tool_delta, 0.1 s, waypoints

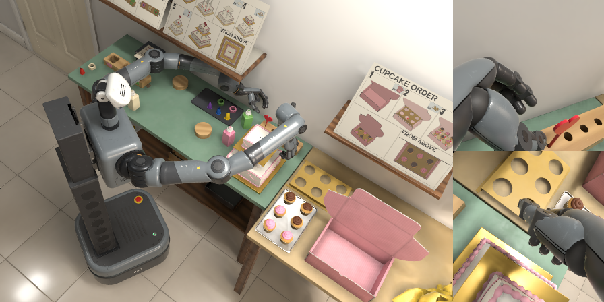R 368 1435 1073, -37 88 29, 71 47 -52, 0, tips 67 95 79, 27 81 105, 6 85 111, -16 79 105. L 318 1511 1347, 51 67 -53, -72 0 -69, 34, tips 17 -21 124, 26 -72 125, 6 -72 125, -13 -40 67. Base. Camera 1632, 8 81 58, 100 -10 0

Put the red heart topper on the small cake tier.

R500500500t499500500i500500499m500500500r500500501 L503500511500500500501t500500500i500501500r500500500 B500500499
